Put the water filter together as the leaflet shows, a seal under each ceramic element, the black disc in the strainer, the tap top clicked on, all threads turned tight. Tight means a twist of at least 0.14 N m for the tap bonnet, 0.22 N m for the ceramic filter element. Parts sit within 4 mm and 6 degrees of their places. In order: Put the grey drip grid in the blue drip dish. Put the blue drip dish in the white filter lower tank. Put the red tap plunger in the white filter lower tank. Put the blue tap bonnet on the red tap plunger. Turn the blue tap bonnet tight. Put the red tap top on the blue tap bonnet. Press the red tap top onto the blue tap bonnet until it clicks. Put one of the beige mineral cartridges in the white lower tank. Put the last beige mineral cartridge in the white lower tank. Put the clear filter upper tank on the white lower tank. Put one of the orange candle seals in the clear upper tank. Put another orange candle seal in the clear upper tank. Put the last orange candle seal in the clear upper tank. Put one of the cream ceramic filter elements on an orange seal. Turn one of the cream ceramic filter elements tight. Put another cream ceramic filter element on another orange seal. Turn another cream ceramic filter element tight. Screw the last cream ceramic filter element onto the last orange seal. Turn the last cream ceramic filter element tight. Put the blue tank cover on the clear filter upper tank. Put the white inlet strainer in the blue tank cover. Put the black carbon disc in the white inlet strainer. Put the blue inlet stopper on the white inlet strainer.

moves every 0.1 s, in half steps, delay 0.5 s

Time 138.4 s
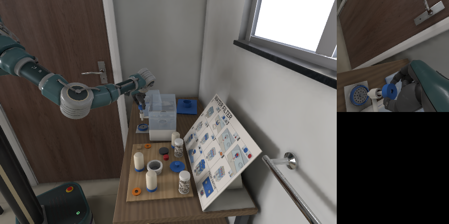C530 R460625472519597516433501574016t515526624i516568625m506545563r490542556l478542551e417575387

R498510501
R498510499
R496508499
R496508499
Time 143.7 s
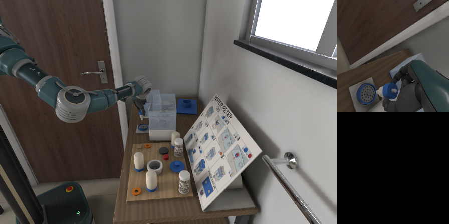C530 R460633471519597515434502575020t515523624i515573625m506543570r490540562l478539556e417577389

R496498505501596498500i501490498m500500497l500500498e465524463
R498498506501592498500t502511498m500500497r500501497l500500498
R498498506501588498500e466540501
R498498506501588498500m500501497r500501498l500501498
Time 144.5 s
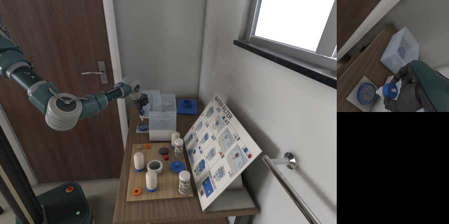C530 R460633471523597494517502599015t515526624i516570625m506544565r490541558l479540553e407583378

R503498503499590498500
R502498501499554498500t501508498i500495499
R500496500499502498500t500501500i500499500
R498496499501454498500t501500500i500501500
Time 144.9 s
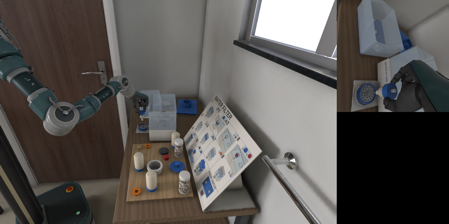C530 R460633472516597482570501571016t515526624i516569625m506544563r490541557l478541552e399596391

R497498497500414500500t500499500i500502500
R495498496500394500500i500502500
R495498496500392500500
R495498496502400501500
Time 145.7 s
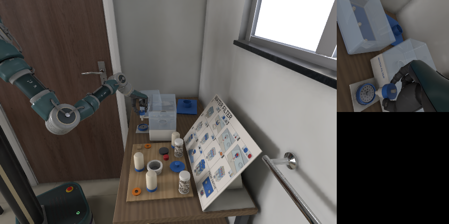C530 R460633472520597485555502584020t515523624i516571625m506545563r490542556l478542551e402592384

R501498496502406501500m500499506l501499504
R501498498501404502500t500504500i500502500m500500510r500499508l501499507
R498496499501416502500t500504499i500499500
R498496499502440501500t500508498i500494499m500500502r500500502l500500502
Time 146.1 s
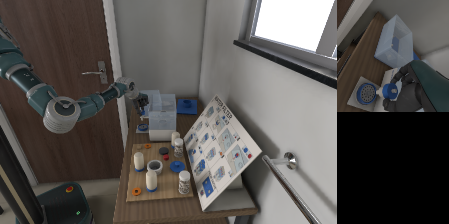C530 R459633471525597498500502600020t515523624i516572625m506544563r490541557l478541552e410580378

R496496499500490500500t501511497i501489498m500500497r500500497l500500497
R496498501500538500500t500511498i501489498r500500497l501500497
R495498503500574500500t500511498m500500497r500500497l501501497
R494498505500590500500t501511498i501490498m500500497r500500497l501501498e468518447
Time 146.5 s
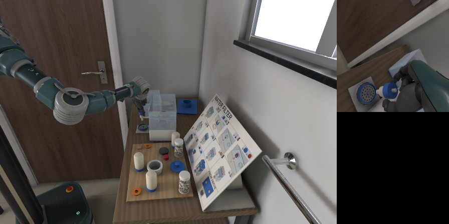C530 R460633471519597513438502579020t515523624i515573625m506543572r490540564l479539558e416577388

R496498505500594500500t502512498i501489498m500500497l500501498e462528460
R498498506501592498500m500500497r500501497l500500498
R498498506501590498500m500500497r500501497l500500498e467534492
R501498504501588498500
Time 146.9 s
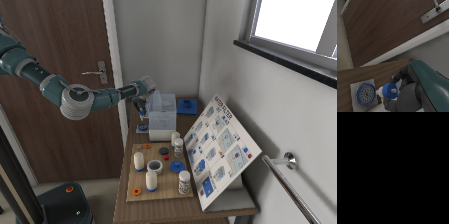C530 R460633471521597511447501585016t515526624i516570625m506544570r490540562l479540556e414578384

R501498504501590498500t501512497m500500497r500501498l500501498
R503498505499596498500
R503498505499604498500
R505498504499610498500m500501499r500501499l500501499
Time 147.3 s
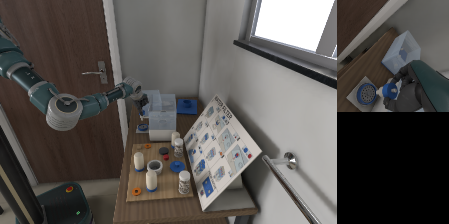C530 R460633471524597498503502600015t515526624i516570625m506544567r490540559l479540554e407584378

R503498503499598498500
R504498501499576498500
R502498501499544498500
hold
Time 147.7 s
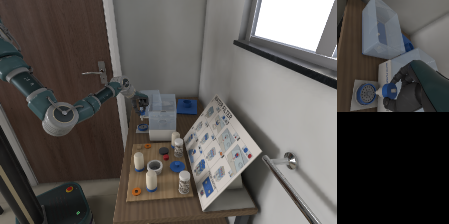C530 R460633472518597484564501576016t516526624i516569625m507544564r490541557l478541552e399595389

hold
R498498499498480499500t501511498i500493499r500501500
R494498500498456499500t500504499i500497499
R494498498498428499500t499500500i500501500r500499500
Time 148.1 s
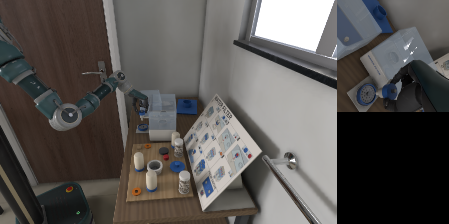C530 R460633472506597477598500522017t515525624i516568625m506545563r490542556l478542551e395601405

R494498498498408501500t499498500i501501500r500499500
R493498496500402500500t499498500i500502500
R494498498500404500500t499498500i500502500
R495500496500408500500i500501500
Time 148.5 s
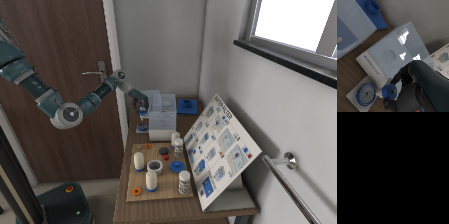C530 R460633472508597477595499530017t516525624i515568625m506545563r490543556l478542551e395600401

R497498497499408502500t500498500m500500501
R497498495501410502500m500499505r500498503l500500503
R499498496502410501500m500500506r500499506l501498505
R499500496502410501500m500500506r500499505l501496504
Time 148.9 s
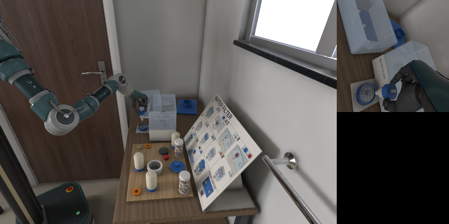C530 R459633472520597484559501581020t515523625i515571625m506545563r490542556l478542551e401592384

R501498496501408502500t500501500m500500507r500500507l501498504
R501496498501416502500t500506500i500496500l500499504
R498496499502430501500i499500500
R496498499500468500500t500502500l500500502
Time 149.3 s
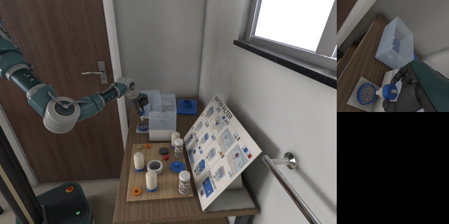C530 R459633471525597500490502599022t515521624i515572625m506544567r490540559l478542553e410581378

R496498501500518500500t500504499i500496499
R495498503500560500500t500509498i501490498m500500497r500500497l501500498
R494498505500588500500t501513497i502487497e458532457
R494498507500600500500m500500497l501501497e435564479
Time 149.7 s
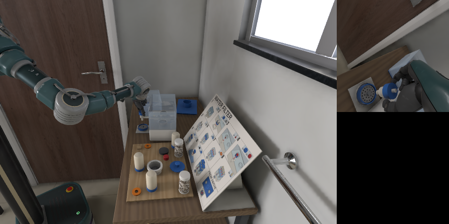C530 R460633471520597513440501580019t515524625i515571625m507544573r490540565l479539558e415578387

R496498505501602498500t502512497i501488497m500500497r500500497l501500497e427576502
R499498504501604498500t503513497m500500497l500500498
R499498504501606498500m500500497r500500497l500500498e443562540
R501498504501608498500t503512497i502488498m500500497r500500497l500500498
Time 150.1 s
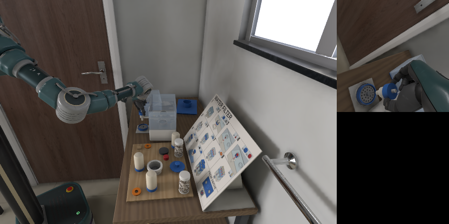C530 R460633471522597509457502590016t514526624i515569625m507544572r490540564l479539558e411581382

R501496504499612498500
R501496504499612498500t502512497m500500497r499501497l500501498
R501498504499596498500
R499496502499566498500t501508498i501491498r500500499
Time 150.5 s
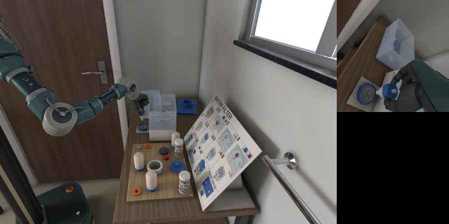C530 R459634472522597490537501593015t514526624i515569625m507544568r491540561l479539555e398595385

R498496499499512498500t500503500i500498500m500500501r501499501l500499501
R498498499498462499500t501500500i500501500m500500502l500499501
R494498498498420499500t500499500i500502500
R494498498500396500500t499499500i500502500
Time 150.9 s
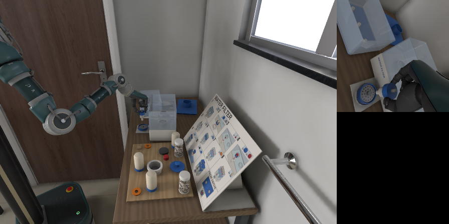C530 R459633472510597478591500542015t515526624i515569625m507544565r490541557l479540552e388604404

R495498496500388500500t499498500i500502500
R497498495502392501500
R497498495501396502500
R497498495501398502500t500499500m500500501r500500501l501500501
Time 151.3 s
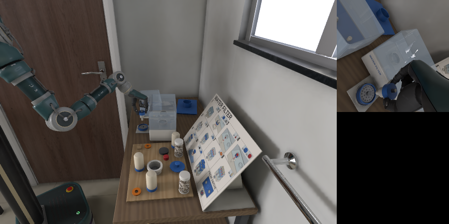C530 R459633472514597479582501558018t516524625i515571626m507544566r491540558l478540553e390603399

R499496498502400501500t500499500m500500503r499500503l500500502
R501498498502400501500m500500505r499500503l500500504
R501496498501408502500t500505500i500494500m499500507r499501506l500500506
R501496498501422502500
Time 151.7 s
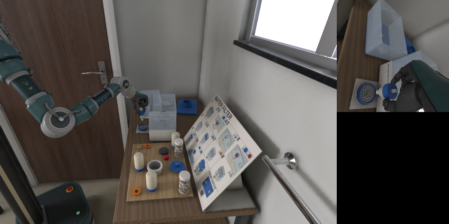C530 R459634471524597492526502597021t515523625i515572626m507544566r491540558l478540553e401591382

Rt500502500i500497500
R496498501499510502500t500504499i501495499
R494498500500554500500t500509498i502491498m500500497r500500498l500500498
R493498502500584500500t501513497i502488497r500500497l501500497e450542465
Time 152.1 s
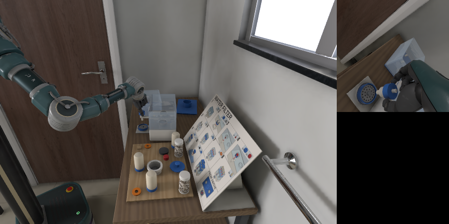C530 R460634471523597509455502590021t515522625i515573626m507544570r490540561l478539556e411583386

R494498505500600500500e433562480
R496498505501606498500t503513497i501486497m500500497r500500497l501501497
R498498506501606498500m500500497r500500497e440554512
R498498506501606498500t504513497m500500497l500500498
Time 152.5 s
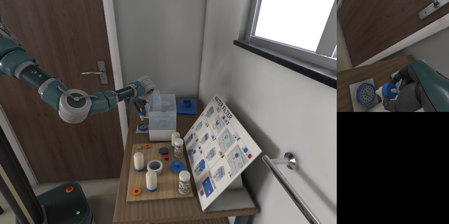C530 R460633471520597512443501582017t515524625i515570626m506544574r490541566l479539560e411583386

R501498504501608498500m500500497r500501497l500500498
R503498505499614498500
R501498504499614498500m500500497r500501497l500501498
R501498502499596498500
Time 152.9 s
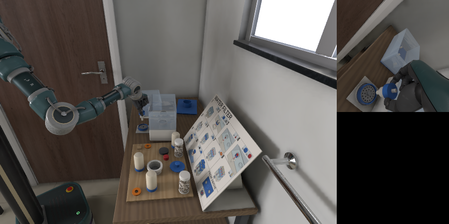C530 R459634472523597494519502598015t514526624i515569626m506544569r490541561l479540556e398594384

R501498502499564498500t501509498i501491498l500500499
R500498500499512498500t500503500i500497500m500500501r500500501l500499500
R496498499499462498500t501500500i500501500l500499501
R495498496500420500500t500499500i500502500
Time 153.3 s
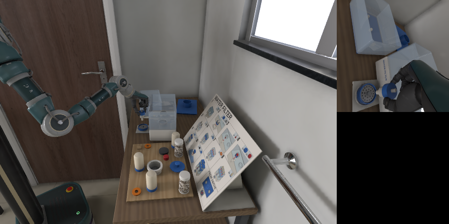C530 R459633472513597479583501555015t516526624i515569626m506544566r490541558l479541553e387605402

R495498496500396500500t500499500i501502500m500500501
R495498496500388500500t499498500i500502500
R494500498500390500500t500497500i500503500
R497498497502394501500i500502500
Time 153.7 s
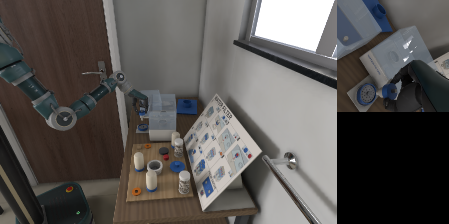C530 R460633472509597477592500538017t515524625i515569626m506544565r490541558l478540553e386606406

R497496495501396502500m500500501r500500501l501500501e556444473
R499496496501396502500i500499500m500500504r500499504l500500503
R499498498503396503500t500502500i500497500m500500508r500499507l501499506
R501496498504406501500t500506500i500493500r500499506
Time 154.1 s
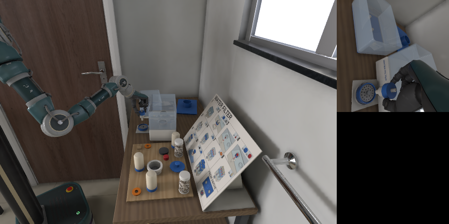C530 R459634471523597489534502594021t515523625i515573626m506544566r490541558l478540553e396597387

R500496500502422501500t500505499i500494499m500500503
R498496499499452502500t500508498i501491497m500500499r500500499l500500499
R496496499499480502500t500511497i501487496m500500497r500500497l500500497
Rt500512497m500500497l501500497
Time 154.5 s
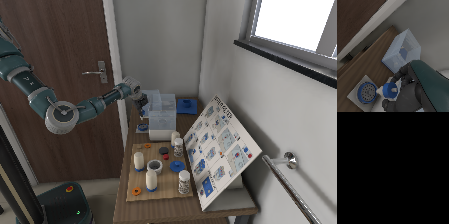C530 R459634471524597505470503595022t516521625i515573626m506543569r490541561l478540555e407587386

R496496499m500500497r500500497l501501497
Ri502488497m500500497r500500497
R498496501500516500500m500500497l500500498
R497496503500536500500m500500497r500500497l500500498
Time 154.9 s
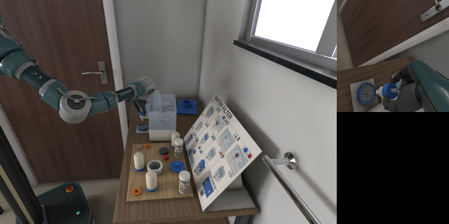C530 R460634471518597516430501571017t516525624i515570625m506543573r490540565l479539559e413583393

R495498503501564498500
R494498505501588498500i501489498m500500497r500501497l500501498
R494496505501596498500t501507499i500493499m500500497l500501498
R496498505500592500500t502506499m500501498
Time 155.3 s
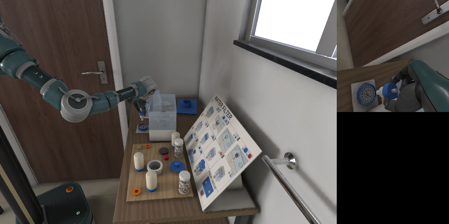C530 R460634471518597515432501574016t515526624i515569625m506543568r490540561l479540555e412584392

R498498506501588498500t502508498i501491498m500501498r499501499l500501499
R498498506501586498500t502510498i501490498m500501499
R498498506501588498500t502512497i502489497r499501499l500501499
R499498504501592498500r500502499
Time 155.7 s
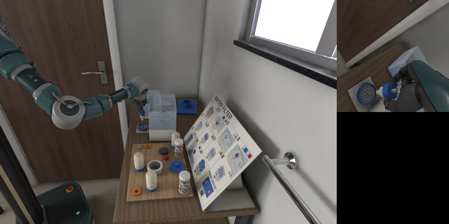C530 R459634471524597505474502597016t514526624i515569625m506543565r491541558l479540553e405588383

R499498504501598498500t502513497
R501498504498604499500
R501496504498594499500
R499496502498572499500t502511498i500490498
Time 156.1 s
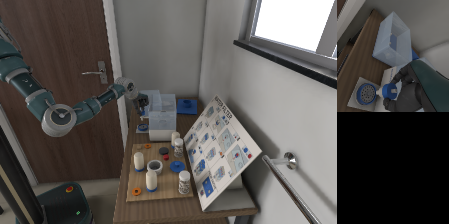C530 R459634472522597488544501590017t515525624i515569625m506545563r490542557l478541551e397596386

R498496501498528499500t501505499i500496499
R496496501498480499500t501500500i500501500
R494498498498436499500t500499500
R494498498498406499500t500499500i501501500
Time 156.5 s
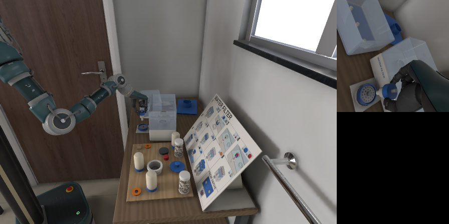C530 R459634472511597478589500546016t514525624i516568625m506545563r490543556l478542551e388604404

R495500496500396500500t499499500
R495500496500398500500i500501500
R495500496499404502500
R497498497501408502500
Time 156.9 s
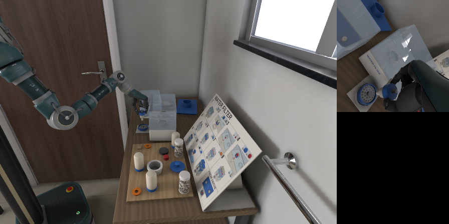C530 R459633472511597478589500546019t515524624i515570625m506545563r490543556l478542551e389604403

R497500497501410502500t500499500m500499502r500499502l500499501
R499500496501408502500m500499504r500498503l500499503
R499500496501402502500t500499500m500499505r500498503l501499504e542468527
R501498496501398502500t500501500i499501500m500500509r500499506l501498505
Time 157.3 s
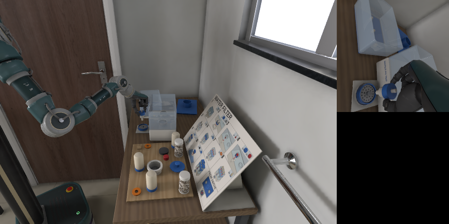C530 R459634472524597489535502594020t515523624i516571625m506545563r490543556l478542551e398594385

R498498499501406502500t500503500r500499507l501498506
R498496499501424502500t501505499i500496499
R498496499499464502500t501509498i501491498m500500499r500500501l500501500
R496496501500514500500t501512497i501488498m500500497r500500497l501500497
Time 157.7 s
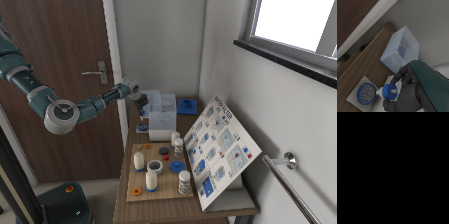C530 R460634471524597505469502595021t515522624i516572625m506543567r490541559l478541553e408585383

R494498500500558500500i501489498m500500497l501500497
R493498502500588500500t500512497m500500497r500500497l501501498
R494498505500598500500m500500497r500500497l500501498
R496498505501598498500t502512498m500500497l500500498
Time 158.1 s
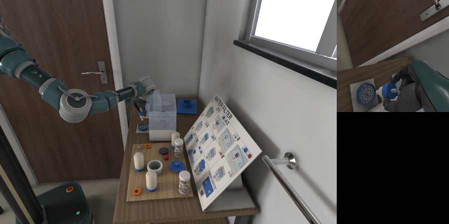C530 R460634471517597517426501568018t516524624i515571625m506543574r490540565l479539559e414581394

R496498505501596498500t503512498m500500497r500500497l500500498e463534485
R496498505501592498500
R498498506501592498500t503512497m500500497r500501497l500501498
R498498506501594498500
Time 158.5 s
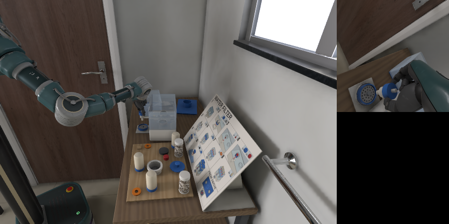C530 R460634471523597505472502596016t514526624i515569625m506543569r490540561l479540555e408585383

R498498506501600498500
R501498504499608498500m500501498r499501499l500501499
R501498502498602499500
R501498502498584499500
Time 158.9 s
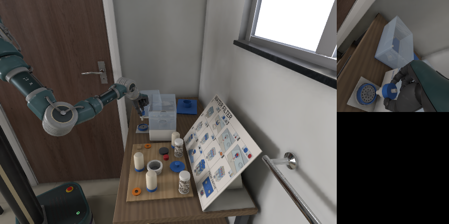C530 R459634472523597492530501596015t514526624i515569625m506543566r490540558l479540553e400593383

R499498502t501506499i501495499
R498498501499492498500t500501500i500501500m500499501r501500500l500499500
R496498499499446498500t500499500
R494498498498412499500t500499500i500502500
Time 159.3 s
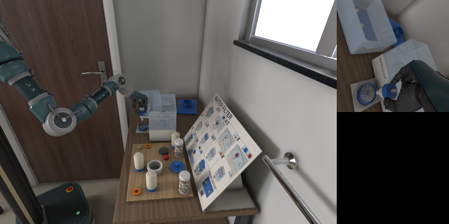C530 R459634472512597479586500551016t515526624i515569625m506544563r490542557l478541551e391603401

R494500498500396500500t500499500
R494498498502396501500
R497498497502402501500
R497498495499408502500i500499500
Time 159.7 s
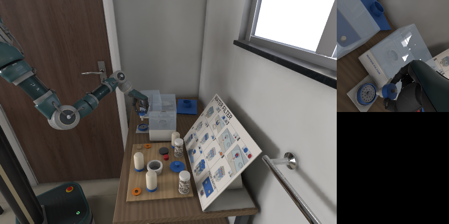C530 R459634472509597477593500537018t515524624i515570625m506544563r490542556l478541551e391603402

R499498496499410502500
R499500496501408502500t500498500m500500503r499499502l501500501e540458497
R501498496501404502500i500501500m500500504r499500503
R499498496501400502500r500499502l500500502
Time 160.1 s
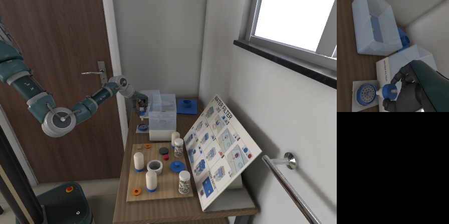C530 R459634472522597487546501589020t515523625i515571625m506544564r491542556l478541551e399593384

R501496498502404501500t500506500i500501501m500500508r500499508l500499508
R501498498501420502500t500506499i500497500m500500506r500499507l501499507
R498498499501454502500t500509498i501492499m500500502r500500503l501499503
R496498501500504500500t501512497i502486497m500500497r500500497l501500498e503494497
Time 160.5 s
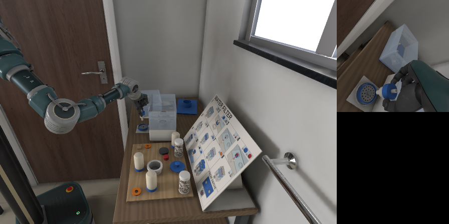C530 R459634471524597502481502598020t515522625i515571625m506543565r490541557l478541552e409584382

R493498502498550499500t500512497r500500497
R493498502498582499500m500500497r500500497l501500497
R493498502500598500500t502513497m500500497r500500497e455532447
R495498503502600499500m500500497l500500498e452540465
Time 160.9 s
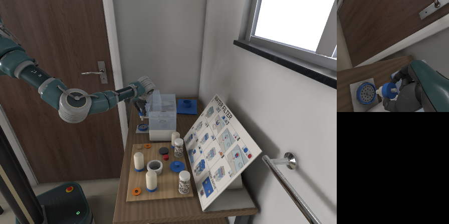C530 R460634471517597517427501569017t515526624i515571625m506543573r490540565l479539559e415580393

R496498505502596499500t504512497m500500497r500500497l500500498
R496498505501592498500e458542507
R498498506501592498500m500500497r500501498l500501498
R498498506501594498500
